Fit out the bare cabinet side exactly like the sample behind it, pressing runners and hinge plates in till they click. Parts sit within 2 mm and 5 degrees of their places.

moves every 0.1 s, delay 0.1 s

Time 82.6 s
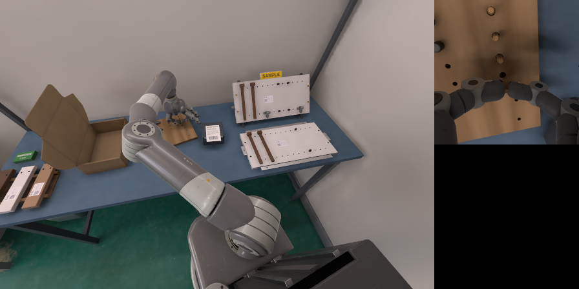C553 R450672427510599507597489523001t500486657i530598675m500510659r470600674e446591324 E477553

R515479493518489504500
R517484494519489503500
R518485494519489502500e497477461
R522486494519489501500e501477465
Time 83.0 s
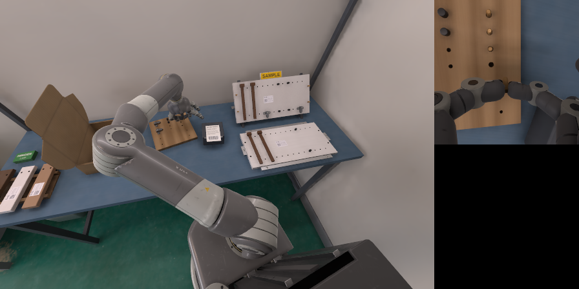C553 R456662425501594533593487535001t500486657i530595676m500510659r470598675e443577307 E477553

R527487495519490500500e506475472
R534490496517491498500e510475483
R539492498515492496500e511479492
R545494500512492494500e509486500
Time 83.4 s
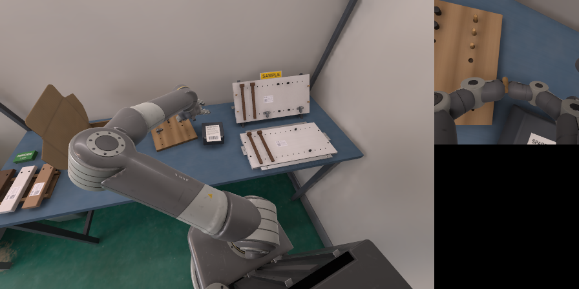C553 R467656424493582557586476545001t500486657i530595676m500510659r470598675e446566295 E477553

R552495501510493492500e506495509
R556496504508495492500
R557497505505496492500
R557498506503497491500
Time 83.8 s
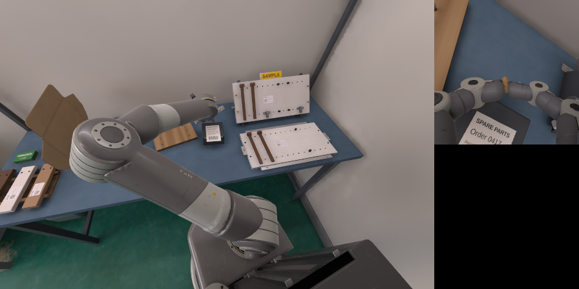C553 R490654424495573568578460548001t500486657i530595676m500510659r470598675e449563298 E477553

R556499507501497491500
R555495510501497490500
R554490512501498490500
R550482515500498490500
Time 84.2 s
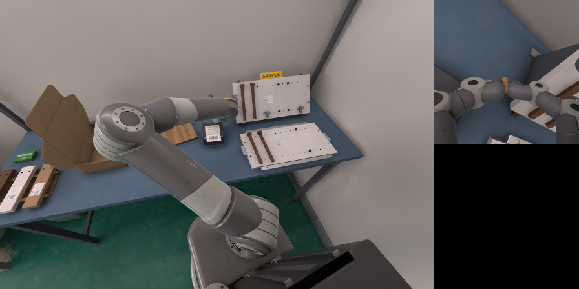C553 R515652427501571570569449551001t500486657i530595676m500510659r470598675e453564311 E477553

R546474519499497490500
R539466523499497491500
R531460526499497491500
R521455527499496492500e515494512
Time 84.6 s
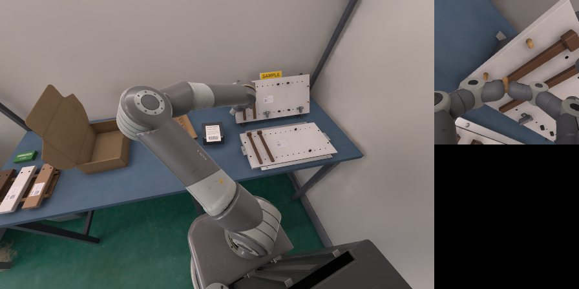C553 R535641435508571570559440554001t500486657i530595676m500510659r470598675e462561322 E477553

R513452528499496493500e512496510
R506451528499497493500e511497509
R502450528500497494500e510498509
R499449526498495494500e513498511
